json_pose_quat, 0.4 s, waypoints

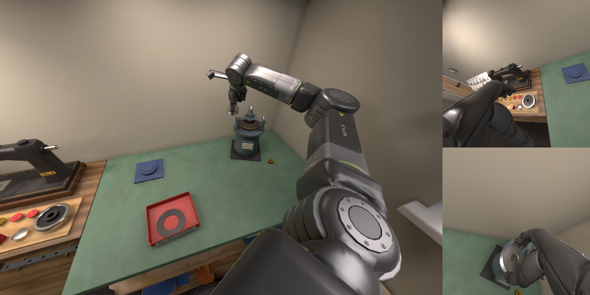R 498 -566 316, 0 1 -100, 62 -79 0, 50, tips 15 11 125, 24 76 126, 6 76 125, -10 43 56, -22 42 50. L 530 146 418, 0 0 -100, -100 0 0, 96, tips 15 12 123, 21 -106 124, 4 -106 125, -13 -107 122, -28 -104 102. Base. Head -44 40. Camera 58 -61 649, 54 -53 -65, -69 -72 1
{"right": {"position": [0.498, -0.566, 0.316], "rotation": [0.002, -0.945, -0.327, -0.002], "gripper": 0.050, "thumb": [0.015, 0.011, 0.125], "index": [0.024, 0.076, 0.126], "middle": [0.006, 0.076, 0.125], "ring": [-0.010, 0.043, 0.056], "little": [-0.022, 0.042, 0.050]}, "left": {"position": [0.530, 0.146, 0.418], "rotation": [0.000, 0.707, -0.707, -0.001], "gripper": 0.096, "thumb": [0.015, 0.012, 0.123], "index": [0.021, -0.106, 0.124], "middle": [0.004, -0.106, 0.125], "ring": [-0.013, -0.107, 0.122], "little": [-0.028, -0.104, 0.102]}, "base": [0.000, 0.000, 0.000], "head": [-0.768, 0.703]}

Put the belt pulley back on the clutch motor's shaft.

{"right": {"position": [0.477, -0.654, 0.343], "rotation": [-0.001, -0.960, -0.280, -0.002], "gripper": 0.036, "thumb": [0.016, 0.029, 0.123], "index": [0.023, 0.068, 0.124], "middle": [0.006, 0.066, 0.123]}, "left": {"position": [0.531, 0.146, 0.418]}, "base": [0.000, 0.000, -0.001]}
